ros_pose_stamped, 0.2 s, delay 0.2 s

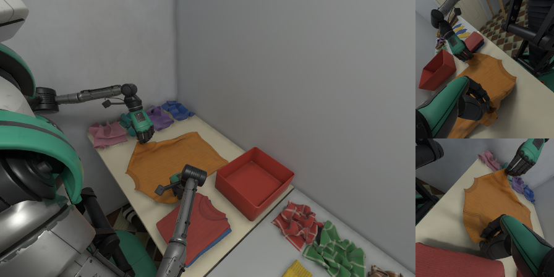R 367 -122 39, -1 -11 -99, 19 98 -11, 0, tips 16 43 122, 20 58 124, 4 58 124, -13 55 122, -28 57 109. L 378 188 113, 1 17 -99, 6 98 17, 0, tips 16 -45 122, 20 -58 125, 4 -55 124, -13 -53 122, -28 -55 109. Base. Camera 110 -499 707, 55 54 -63, 74 -67 8
right_pose: {position: {x: 0.3671, y: -0.1217, z: 0.0388}, orientation: {x: -0.096, y: -0.994, z: 0.053, w: 0.001}}
right_gripper: {position: 0.0002}
right_thumb: {thumb_x: 0.0155, thumb_y: 0.0428, thumb_z: 0.1220}
right_index: {index_x: 0.0205, index_y: 0.0580, index_z: 0.1244}
right_middle: {middle_x: 0.0040, middle_y: 0.0580, middle_z: 0.1242}
right_ring: {ring_x: -0.0128, ring_y: 0.0549, ring_z: 0.1215}
right_little: {little_x: -0.0280, little_y: 0.0566, little_z: 0.1093}
left_pose: {position: {x: 0.3781, y: 0.1878, z: 0.1125}, orientation: {x: 0.029, y: 0.996, z: 0.083, w: 0.004}}
left_gripper: {position: 0.0000}
left_thumb: {thumb_x: 0.0159, thumb_y: -0.0446, thumb_z: 0.1217}
left_index: {index_x: 0.0204, index_y: -0.0584, index_z: 0.1248}
left_middle: {middle_x: 0.0037, middle_y: -0.0551, middle_z: 0.1237}
left_ring: {ring_x: -0.0125, ring_y: -0.0530, ring_z: 0.1215}
left_little: {little_x: -0.0279, little_y: -0.0549, little_z: 0.1092}
base: {forward: 0.0000, left: 0.0000, turn_left: 0.000}

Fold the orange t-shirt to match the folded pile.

right_pose: {position: {x: 0.3670, y: -0.1216, z: 0.0389}, orientation: {x: -0.096, y: -0.994, z: 0.053, w: 0.001}}
right_gripper: {position: 0.0000}
right_thumb: {thumb_x: 0.0169, thumb_y: 0.0542, thumb_z: 0.1172}
right_index: {index_x: 0.0204, index_y: 0.0506, index_z: 0.1220}
right_middle: {middle_x: 0.0042, middle_y: 0.0564, middle_z: 0.1238}
right_little: {little_x: -0.0279, little_y: 0.0575, little_z: 0.1093}
left_pose: {position: {x: 0.3734, y: 0.1456, z: 0.1038}, orientation: {x: 0.041, y: 0.990, z: 0.133, w: 0.006}}
left_gripper: {position: 0.0006}
left_thumb: {thumb_x: 0.0173, thumb_y: -0.0544, thumb_z: 0.1176}
left_index: {index_x: 0.0200, index_y: -0.0494, index_z: 0.1216}
left_middle: {middle_x: 0.0038, middle_y: -0.0534, middle_z: 0.1230}
left_ring: {ring_x: -0.0126, ring_y: -0.0530, ring_z: 0.1215}
left_little: {little_x: -0.0278, little_y: -0.0549, little_z: 0.1092}
base: {forward: 0.0000, left: -0.0002, turn_left: 0.000}
